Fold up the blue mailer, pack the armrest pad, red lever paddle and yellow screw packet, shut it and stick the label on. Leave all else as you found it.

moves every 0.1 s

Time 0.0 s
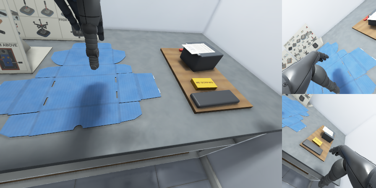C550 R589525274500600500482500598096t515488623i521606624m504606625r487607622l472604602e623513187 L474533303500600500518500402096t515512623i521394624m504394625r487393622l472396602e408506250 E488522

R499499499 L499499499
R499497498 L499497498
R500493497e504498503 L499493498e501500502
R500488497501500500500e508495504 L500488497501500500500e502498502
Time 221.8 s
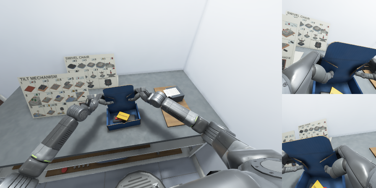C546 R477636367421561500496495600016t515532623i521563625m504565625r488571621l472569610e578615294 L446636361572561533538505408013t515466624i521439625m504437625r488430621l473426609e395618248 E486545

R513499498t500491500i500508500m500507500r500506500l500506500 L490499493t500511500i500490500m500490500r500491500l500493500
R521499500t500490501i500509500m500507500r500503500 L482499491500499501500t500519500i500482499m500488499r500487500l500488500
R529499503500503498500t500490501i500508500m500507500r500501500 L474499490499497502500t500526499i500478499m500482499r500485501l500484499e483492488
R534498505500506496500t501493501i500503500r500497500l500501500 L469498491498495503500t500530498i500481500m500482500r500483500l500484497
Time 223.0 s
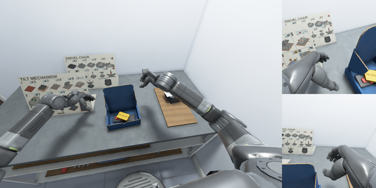C546 R494606374446581524513481597034t515522624i521571626m504571625r488572621l473574610e584604301 L415640356544590503514497401091t515506624i521400625m504401626r488399622l472398604e379599252 E486545

R450466487499498483500e444481540 L508506506495525512500
R446474484497497482500e437477537 L513506506498525510500
R443481483495494481500e434472531 L517508505500525508500
R441487482493491479500e431467525 L520511504502525506500
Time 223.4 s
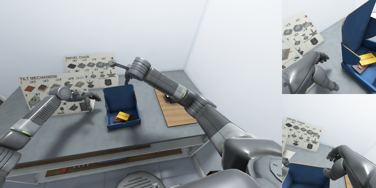C546 R472597367469594516502484599034t515522624i521571626m504571625r488572621l473574610e559594316 L421644358529595487478493403091t515506624i521400625m504401626r488400622l472401605e385596263 E486545

R444493483492489479500 L520512504504523503500
R448498484491487478500 L521515503505522502500
R460501488491487481500 L517512503506519501500
R476502492494491487500 L512508501505513501500
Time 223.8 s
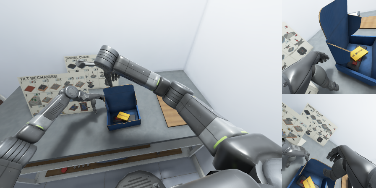C546 R453597361496600501481499598034t515522624i521571626m504571625r488572621l473574610e533581321 L428650359523596486450499413091t515506624i521400625m504401626r488400622l472401605e393598269 E486545

R489501495497495494500 L508504500503507501500
R497500497498497498500
hold
hold
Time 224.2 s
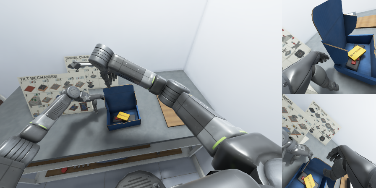C546 R451598360500600498478502597034t515522624i521571626m504571625r488572621l473574610e528579320 L429651359522597486447500415091t515506624i521400625m504401626r488400622l472401605e394598270 E486545

hold
hold
L501499499
R502498500
hold
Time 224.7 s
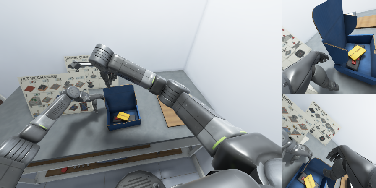C546 R451598360500600498478502597034t515522624i521571626m504571625r488572621l473574610e529579320 L429651359522597486447500415091t515506624i521400625m504401626r488400622l472401605e394598270 E486545

hold
R502499499
hold
Rt500502500i500498500m500499500r500498500l500498500
R501502500t500505499i500497499 L504501498
R501506502499500500500t500502500i500499500 L507503497
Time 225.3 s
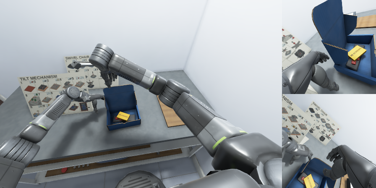C546 R451598360500600498478502597031t515524624i521569625m504570625r488571621l473573610e529579320 L429651359522597486447500415091t515506624i521400625m504401626r488400622l472401605e394599270 E486545

R500511503498500499500t500504499i500497499m500499500 L512506496
R500515504497500499500t500499500i500501500 L515509495
R500516503497500500500 L514509494
R501515502t500498501 L511508495
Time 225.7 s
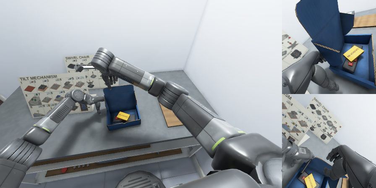C546 R451603362501600495478505597028t515526624i521568625m504569625r488570621l473572610e528581320 L434654358522597486447500415091t515506624i521400625m504401626r488400622l472401605e395601269 E486545

R501514501 L508508496
R501513500 L507507496
R501510500 L506505497
R501506500 L505503498
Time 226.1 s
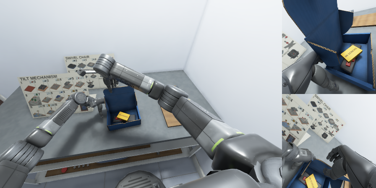C546 R451610362501600494478506597030t515524625i521569625m504569625r488570621l473572610e528584319 L437658356522597486447500415091t515506624i521400625m504401626r488400622l472401605e396603268 E486545

R502502499
R502500499 L501500498
hold
hold
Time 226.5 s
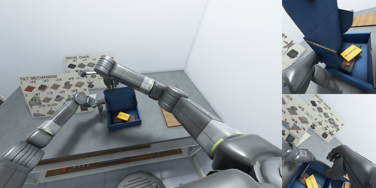C546 R451611362501600494478506597030t515524625i521569625m504569625r488570621l473572610e529585318 L437659356522597486447500415091t515506624i521400625m504401626r488400622l472401605e396603268 E486545

hold
hold
L502499500
hold
L502499499
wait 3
Rt500506500i500497501m500496501r500496500l500495500
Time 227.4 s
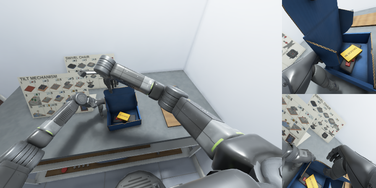C546 R451611362501600494478506597030t515524625i521569625m504569625r488570621l473572610e529584318 L437659356522597486447500415091t515506624i521400625m504401626r488400622l472401605e397603268 E486545

hold
Rt500506500i500496500m500495500r500496500l500495500
Rt500505500i500493500m500494500r500496500l500494500
Rt500503500m500494500r500496500l500494500
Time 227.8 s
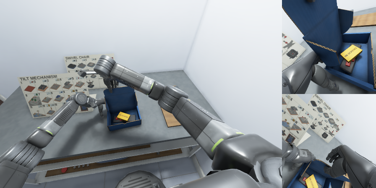C546 R451611362501600494478506597019t515530625i521565626m504564626r488565621l473566610e529584318 L437659356522597486447500415091t515506624i521400625m504401626r488400622l472401605e397603268 E486545

Rt500499500i500494500m500495500r500496500l500494500
Ri500493500m500494500r500496500l500494500
Ri500493500m500494500r500496500l500494500
Ri500493500m500494500r500496500l500494500
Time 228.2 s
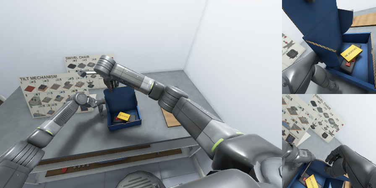C546 R451611362501600494478506597012t515530625i521556626m504556626r488560621l472558610e529584318 L438659356522597486447500415091t515506624i521400625m504401626r488400622l472401605e397603268 E486545

Rt500502499i500495499r500495500l500495500
Rt500508499m500499499r500492500
Rt500504500i500497500m500497500r500499500
Rt500501500i500499500m500499500r500495500l500498499
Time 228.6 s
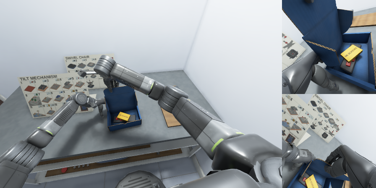C546 R451611362501600494478506597003t515534624i521551625m504553625r488553621l472553610e529584318 L437659356522597486447500415091t515506624i521400625m504401626r488400622l472401605e397603268 E486545

Rt500503499i500498499m500498499r500494500l500496500
Rt501508497i500496498m500498498r500493500l500496500
Rt501512497i499493498m500496499
Rm500496499 L501499498
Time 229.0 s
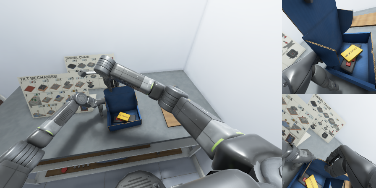C546 R451611362501600494478506597000t515535624i521549625m504550625r487549622l472549610e529584318 L437659356522597486447500415091t515506624i521400625m504401626r488400622l472401605e397603268 E486545

Rr501497499
Ri500495498 L501499498
Rm500498499
R502500498502500500500t501512496 L502499498
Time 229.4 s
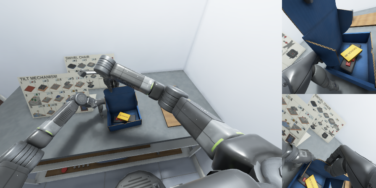C546 R451611362501600494478506597000t515534624i521548625m504549625r488549622l473549609e529584318 L437659356522597486447500415091t515506624i521400625m504401626r488400622l472401605e396603268 E486545

R502500495504500501500t501512496i500497499
R503501490509500502500e512507500 L501498498
R505503485516500503500
R506504481520500504500
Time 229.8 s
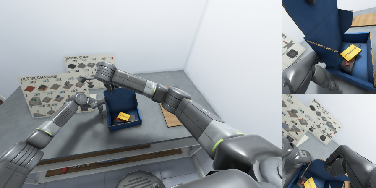C546 R451611360498600508478492597000t515535624i521548625m504549625r488549622l472549610e533588318 L437659355522597486447500415091t515506624i521400625m504401626r488400622l472401605e396604267 E486545

R506506479521500505500
R506508479522500505500 L501498500
R505509480522500505500
R505511482522500505500 L501498499
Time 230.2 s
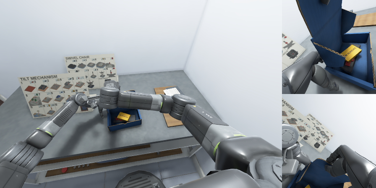C546 R453612353491592539479460589000t515535624i521548625m504549625r488549622l472550610e540595316 L437658356522597486447500415091t515506624i521400625m504401626r488400622l472401605e396604268 E486545

R504513485522500505500e511516492 L501498499
R504515486522501505500t501510497r500496498l501498499e508515492
R504517486522501506500e506516491
R504519488521500505500e504516490 L500499500
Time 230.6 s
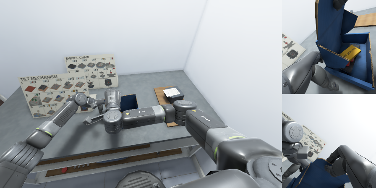C546 R454614347484573567484431571000t514536624i521549625m504550625r487549622l472551610e543601314 L437658356522597486447500415091t515506624i521400625m504401626r488400622l472401605e395604268 E486545

R503520490521500505500e502516489 L500498500
R503520491522501505500i499494498m500497499e499516489
R502520492522500505500e496515489
R502520493522500506500e495518485 L500498500
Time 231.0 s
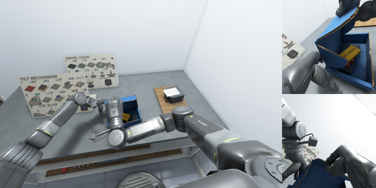C546 R455619344481550584488414549000t515536624i521549625m504550625r486549622l473549609e544607310 L438658355522597486447500415091t515506624i521400625m504401626r488400622l472401605e395603268 E486545

R502520493522500506500e495522481
R502521494522500505500e492524478 L501498499
R501522498522500505500r501497499e489522477 L501498499
R499520502518500504500e485515481 L501497499500500501500
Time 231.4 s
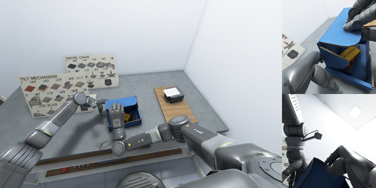C546 R456626342478515596497401514000t515535624i521550625m504550625r487549622l473548609e540616301 L438657355522597486447500415091t515506624i521400625m504401626r488400622l472401605e395603268 E486545

R499517507513500503500e484510486 L501495498502500503500
R498513508508499502500e488508489 L503493497505500507500
R499510506503500501500e494507490 L504489495508500513500
R500507504500500500500e498505494 L506486495509500515500
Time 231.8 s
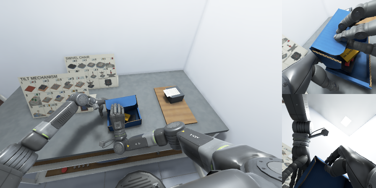C546 R455629344477498597501400498003t515534624i521551626m503553626r486550623l473548609e536619297 L438654354511599493447500415091t515506624i521400625m504401626r488400622l472401605e392602266 E486545

Re500503497 L506483495507500511500
L509485494504500506500
R499503503t502514496i499492497m501493497r501498499 L509487495
L509491496
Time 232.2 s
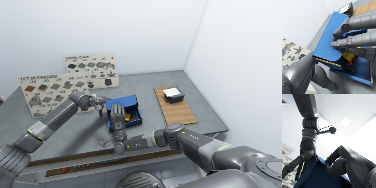C546 R456630344478497597501400497006t514531625i521551626m503553626r487549623l473548609e536620296 L438649353502600498448499414091t515506624i521400625m504401626r488400622l472401605e389600264 E486545

Rm501494498r501497498
hold
hold
L506497497502501502500
R498502502r500498499 L506497497501500500500
